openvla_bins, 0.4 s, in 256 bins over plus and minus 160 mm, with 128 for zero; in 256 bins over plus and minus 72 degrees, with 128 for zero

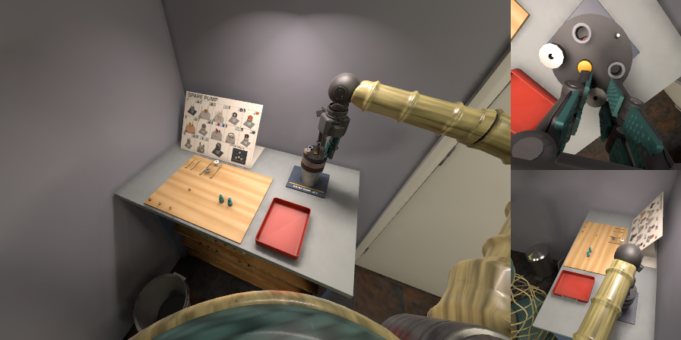R 261 -69 729, 0 74 67, 99 -7 7, 21. Base. Head -13 43. Camera 1523, 0 -73 -68

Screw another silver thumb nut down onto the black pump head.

128 128 128 128 186 181 29 128 128 128 128 128
